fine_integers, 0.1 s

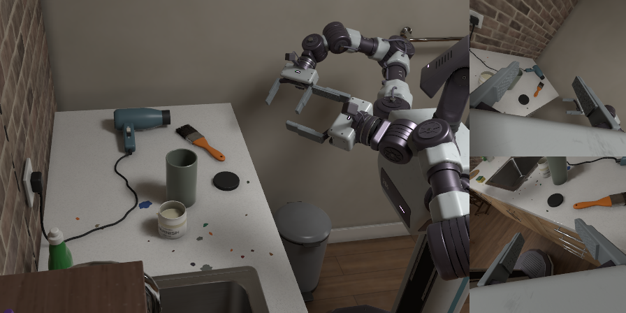R 327 -408 1074, 58 62 -53, 68 -73 -10, 98. L 419 -4 1319, 66 -75 -7, -67 -63 39, 104. Camera 821 975 1951, -20 -78 -60, -98 20 6
32723,-40808,107370,-22754,-8272,-11952,9799,41911,-436,131857,18063,-4130,14003,10400

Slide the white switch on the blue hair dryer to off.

36877,-41419,105700,-23646,-8126,-12174,5798,42093,-504,131763,18061,-4128,14004,10400
